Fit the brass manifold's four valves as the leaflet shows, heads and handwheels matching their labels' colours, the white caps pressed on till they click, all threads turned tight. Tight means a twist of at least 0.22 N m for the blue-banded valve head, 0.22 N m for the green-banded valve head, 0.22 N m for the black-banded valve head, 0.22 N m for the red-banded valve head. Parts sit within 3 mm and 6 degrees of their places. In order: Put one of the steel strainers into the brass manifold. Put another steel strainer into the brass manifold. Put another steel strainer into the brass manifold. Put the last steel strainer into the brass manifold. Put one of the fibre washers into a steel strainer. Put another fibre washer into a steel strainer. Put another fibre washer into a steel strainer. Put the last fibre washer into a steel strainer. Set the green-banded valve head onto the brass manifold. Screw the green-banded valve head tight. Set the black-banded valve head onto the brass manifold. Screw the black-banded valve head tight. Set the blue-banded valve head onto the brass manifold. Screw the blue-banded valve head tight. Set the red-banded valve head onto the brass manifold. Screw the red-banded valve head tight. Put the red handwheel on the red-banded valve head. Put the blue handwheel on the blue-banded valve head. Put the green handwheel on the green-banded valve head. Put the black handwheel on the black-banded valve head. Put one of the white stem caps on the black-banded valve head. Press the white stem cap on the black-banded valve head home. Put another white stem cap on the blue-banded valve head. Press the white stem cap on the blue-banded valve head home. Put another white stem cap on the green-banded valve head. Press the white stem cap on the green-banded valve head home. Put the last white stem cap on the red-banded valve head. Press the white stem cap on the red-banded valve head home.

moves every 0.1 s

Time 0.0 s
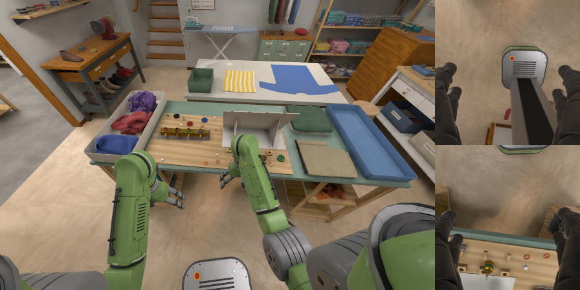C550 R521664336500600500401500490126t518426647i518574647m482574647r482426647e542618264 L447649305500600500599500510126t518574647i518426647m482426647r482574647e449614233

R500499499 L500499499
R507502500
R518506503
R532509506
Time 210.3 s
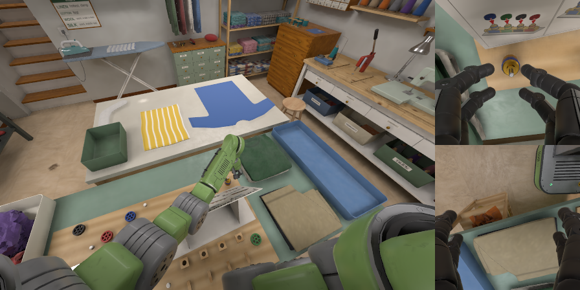C550 R620665263500600500401500490126t518426647i518574647m482574647r482426647e546619248 L514687357500600500402500482033t518524646i518475646m482475647r482525646e477625289

L499499499
hold
hold
L498499500
hold
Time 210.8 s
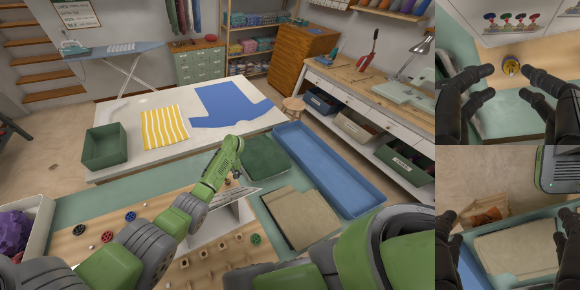C550 R620665263500600500401500490126t518426647i518574647m482574647r482426647e546619248 L514687357500600500402500482033t518524646i518475646m482475647r482525646e476625289

hold
hold
L497507499e499492501
L495515498
L496520498
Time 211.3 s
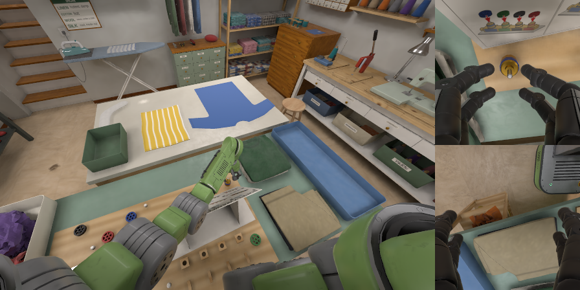C550 R620667263500600500401500490126t518426647i518574647m482574647r482426647e546620248 L513693357500600500402500482033t518524646i518475646m482475647r482525646e476625289

L497522497
L498519499
L498517499
L499513499
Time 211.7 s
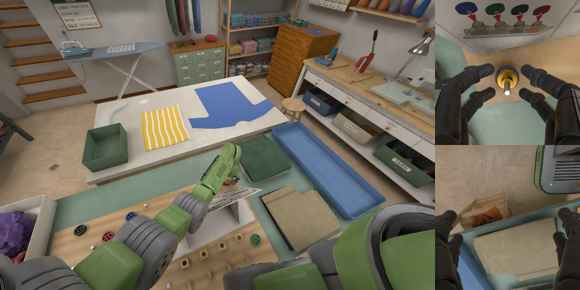C550 R620667263500600500401500490126t518426647i518574647m482574647r482426647e546620248 L513702357500600500402500482033t518524646i518475646m482475647r482525646e476625290

L499510499
L499505498
L499500499
L499499499500500500500
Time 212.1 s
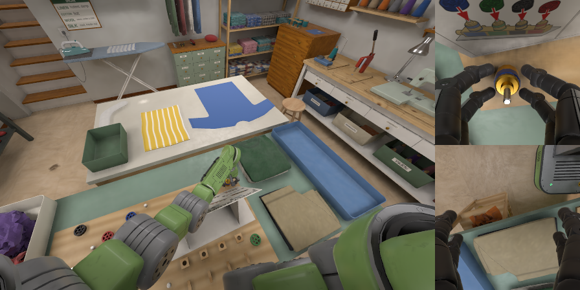C550 R620667263500600500401500490126t518426647i518574647m482574647r482426647e546620248 L513705357500600500402500482033t518524646i518475646m482475647r482525646e476625290

hold
hold
Lt500498500i500502500m500503500r500498500
Lt500495500i500504500m500505500r500495500
Li500504500m500505500
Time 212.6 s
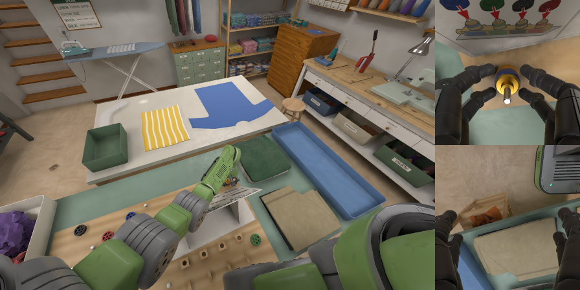C550 R620667263500600500401500490126t518426647i518574647m482574647r482426647e546620248 L513705357500600500402500482030t518522646i518477646m482478647r482523646e477624291

Lt500495500i500504500m500505500r500495500
Lt500495500i500504500m500505500r500495500
Lt500495500i500504500m500505500r500495500
Lt500495500i500504500m500505500r500495500
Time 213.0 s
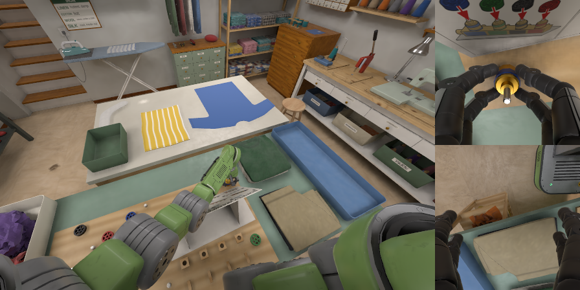C550 R620667263500600500401500490126t518426647i518574647m482574647r482426647e546620248 L513705357500600500402500482019t518517647i518481646m482483647r482517646e477624291

Lt500501500i500504500m500500499r500495500
Li500499500r500495500
Lt500497499i500502499m500504499r500498499
Lt500492497i500508497m500511497r500492496
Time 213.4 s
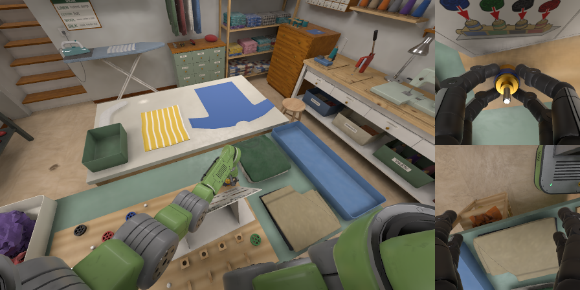C550 R620667263500600500401500490126t518426647i518574647m482574647r482426647e546620248 L513705357500600500402500482019t518517647i518482646m482483646r482514647e477624291

Lt500490497i500511496m500513496r500490495
hold
Li500510497
hold
Li500511496
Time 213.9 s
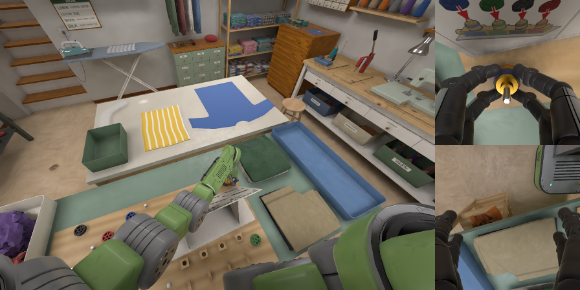C550 R620667263500600500401500490126t518426647i518574647m482574647r482426647e546620248 L513705357500600500402500482014t519514646i518484646m482486646r482512645e477624291

hold
Lt499492497m500511496r500491497
L499494499t499491497i500511496m500512496
L498487500i500512496r500490497
L493477507500497500500m500512495r500490496
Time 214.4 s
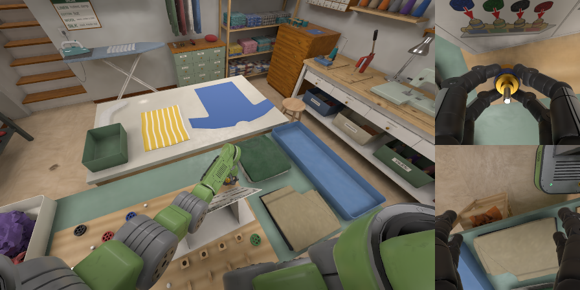C550 R620667263500600500401500490126t518426647i518574647m482574647r482426647e546620248 L512701357500600500402500481014t519514647i518484646m482486646r482512646e476625290

L487469515500493500500t500490496
L479467525500489500500i500513495m500514494r500488495
L473471532500488500500t499489495
L476478528500491500500i500514494
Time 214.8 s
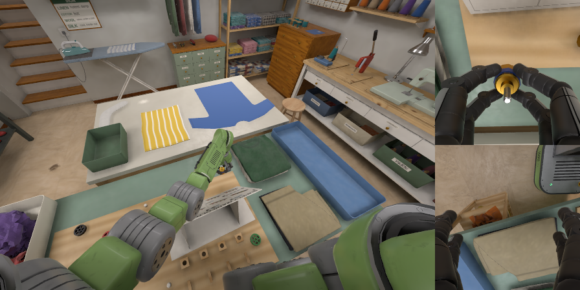C550 R620667263500600500401500490126t518426647i518574647m482574647r482426647e546620248 L503688369500600500406500467014t519514646i518484646m482487646r482512646e473620297

L483485520500495500500
L491492509
L496496502
hold
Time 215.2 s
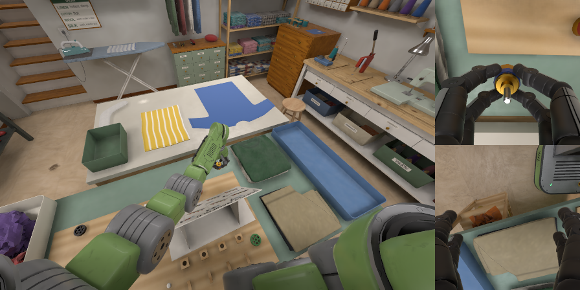C550 R620667262500600500401500490126t518426647i518574647m482574647r482426647e546620248 L500686373500600500407500464014t519514646i518484646m482487646r482512646e472615301

hold
hold
hold
B498498505
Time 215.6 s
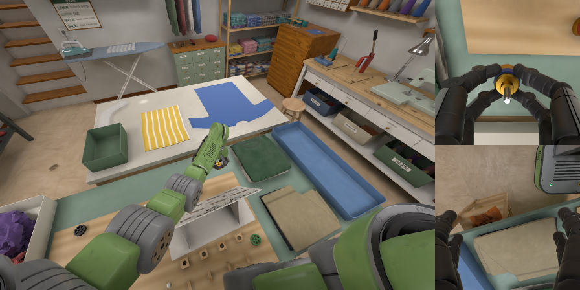C550 R620667262500600500401500490126t518426647i518574647m482574647r482426647e546620248 L500686373500600500407500464014t519514646i518484646m482487646r482512646e472615301

B490494518
B480487535
Li501513495r501490496 B473481550
B469477559
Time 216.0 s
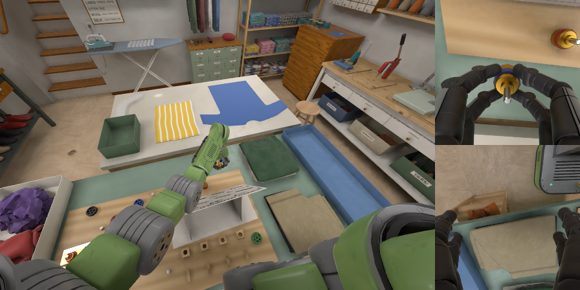C550 R621666261500600500401500490126t518426647i518574647m482574647r482426647e546620247 L500686372500600500407500464014t519514646i518484646m482487646r482512646e474616301

L502496496 B468477560
B471480553
B478485540
B488492523
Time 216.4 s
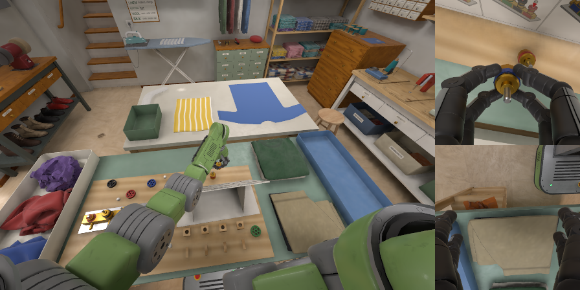C549 R620667264500600500401500490126t518426647i518574647m482574647r482426647e545620251 L499685374500600501407500464014t519514646i518484646m482487646r482512646e471615304

hold
hold
hold
hold
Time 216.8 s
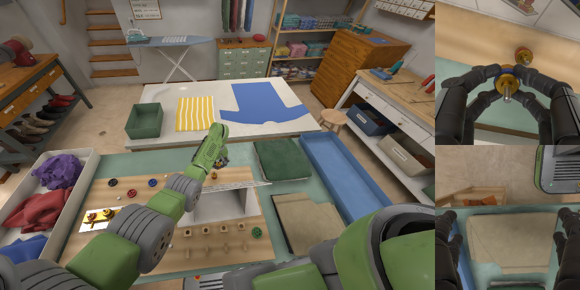C550 R620666262500600499401500490126t518426647i518574647m482574647r482426647e547620247 L500686373500600500407500464014t519514646i518484646m482487646r482512646e473615300

hold
hold
hold
hold
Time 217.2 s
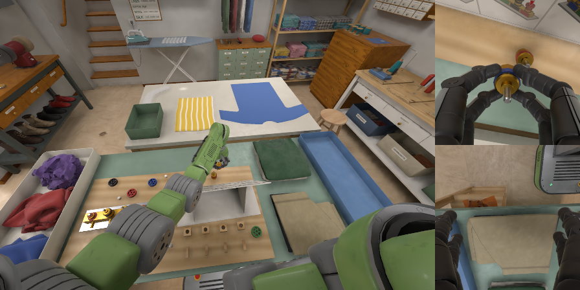C550 R620667263500600500401500490126t518426647i518574647m482574647r482426647e546620249 L500686373500600500407500464014t519514646i518484646m482487646r482512646e472615302

hold
hold
L499491498
L498481497500499500500
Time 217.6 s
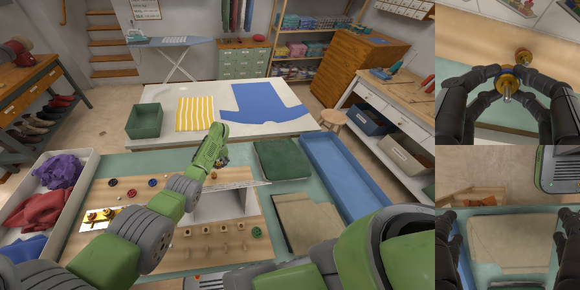C550 R620667262500600500401500490126t518426647i518574647m482574647r482426647e546620248 L500684372500600500407500464014t519514646i518484646m482487646r482512646e472615300

L494469495500496500500
L486460491500493500500t499489495i501513495m501514494r501491497
L474461485500491500500
L464469480499490500500
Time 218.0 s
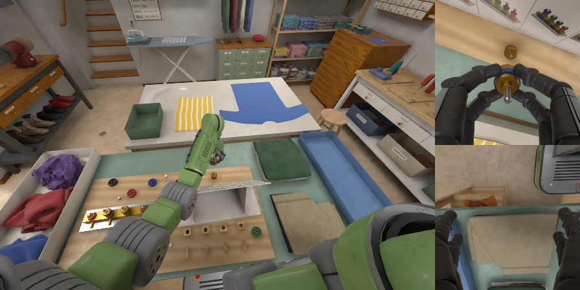C550 R620667262500600500401500490126t518426647i518574647m482574647r482426647e546620248 L492668368501600501411501454014t519514646i518484646m482487646r482512646e468620297

L456479476499490500500
L453488474499491501500
L452496473499491501500
L452500473499490500500i501514494m501513494r501490496
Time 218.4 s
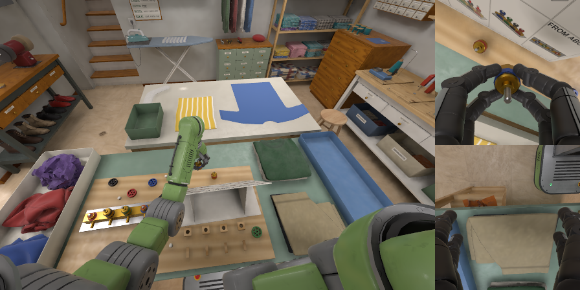C550 R620667263500600500401500490126t518426647i518574647m482574647r482426647e546620248 L472664357501600502418502442014t519514646i518484646m482487646r482512646e459627287

L452503473498490500500i501514494m501513494r501490496
L451506473498491501500i501514494m501513494r501490496
L451508473499491501500i501513495m501513494r501490496
L452509473499490501500i501513495m501513495r501490496
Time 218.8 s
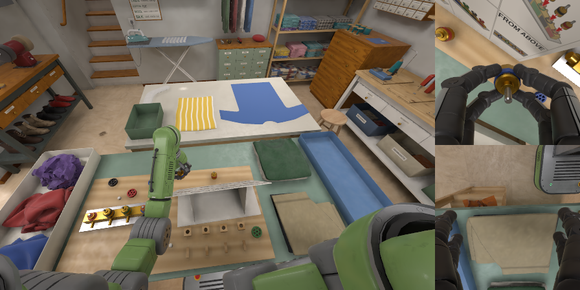C550 R620667263500600500401500490126t518426647i518574647m482574647r482426647e546620248 L452666346501600501428501431014t519514646i518485646m482488645r482512646e450632275

L452510473499490501500
L452511473499491501500
L452512473499491501500
L452513473499490501500i501513495m501513494r501490496
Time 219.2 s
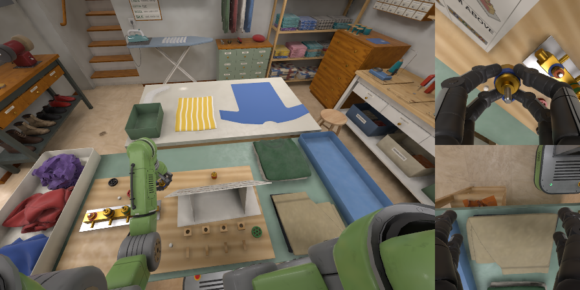C550 R620667263500600500401500490126t518426647i518574647m482574647r482426647e546620248 L431671335501600500438501421014t519514646i518485646m482488646r482512646e444636265

L453514474499490500500t499488495i501513495m501513494r501490496
L453515474499491501500i501513495m501513494r501490496
L455516474500491501500i501513495m501513494r501490496
L458517475500491501500i501513495m501513494r501490496
